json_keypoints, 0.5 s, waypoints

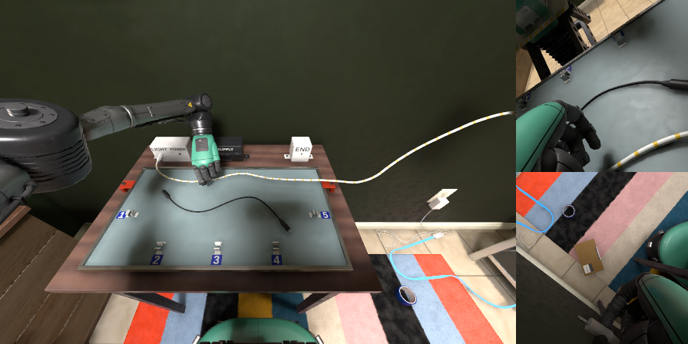R 537 -580 240, 74 3 -67, -67 -3 -74, 0, tips 18 35 106, 19 57 107, 6 45 63, -10 43 56, -22 41 51. L 539 169 20, -1 1 -100, 98 18 -1, 16, tips 17 -25 107, 17 -68 107, 7 -44 74, -10 -40 66, -22 -39 59. Base. Head 0 35. Camera 170 0 431, 69 0 -72, 0 -100 0
{"right": {"points": [447.6, -583.5, 320.7, 543.6, -579.6, 248.1, 529.9, -580.2, 232.9], "thumb": [18.1, 35.4, 105.7], "index": [18.6, 56.7, 107.0], "middle": [6.5, 45.1, 62.9], "ring": [-10.5, 43.2, 56.2], "little": [-22.0, 41.4, 51.4]}, "left": {"points": [540.4, 168.0, 139.5, 557.0, 172.4, 19.4, 521.6, 165.8, 19.6], "thumb": [16.8, -25.0, 106.6], "index": [17.1, -68.2, 107.5], "middle": [6.6, -43.9, 73.9], "ring": [-9.6, -40.0, 66.1], "little": [-21.6, -39.2, 59.3]}, "base": [0.0, 0.0, 0.000], "head": [0.002, 0.614]}

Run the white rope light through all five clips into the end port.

{"right": {"points": [447.6, -583.6, 320.7, 543.6, -579.6, 248.1, 530.0, -580.2, 233.0], "thumb": [20.5, 51.5, 97.7], "index": [22.7, 39.7, 94.3], "middle": [6.5, 44.4, 62.8], "ring": [-10.2, 43.1, 55.9], "little": [-21.4, 41.2, 52.1]}, "left": {"points": [539.8, 167.9, 114.2, 552.5, 171.5, -5.9, 525.6, 166.5, -5.8], "thumb": [17.0, -30.0, 106.6], "index": [17.9, -59.0, 107.6], "middle": [6.6, -43.9, 74.0], "ring": [-9.6, -40.2, 65.4], "little": [-21.5, -39.2, 59.4]}}
